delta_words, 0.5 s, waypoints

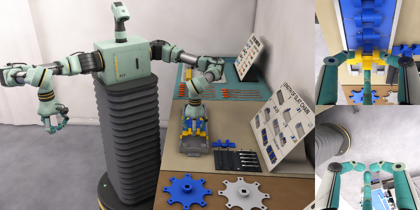R -451 594 959, 0 100 0, -85 0 -53, 12, tips 0 -14 132, 12 7 132, -12 7 133. L 153 732 1140, 0 100 0, 92 0 38, 56, tips 0 38 146, 34 -19 146, -27 -16 146. Base. Camera 807, -2 45 89, 100 4 0

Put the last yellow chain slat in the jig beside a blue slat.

R right 0 open 1t500501500i501500500m500500500 L right 2 down 11 away 1 tipnear 2 ccw 1 close 15t500485496i485516494m505504498 B500500500
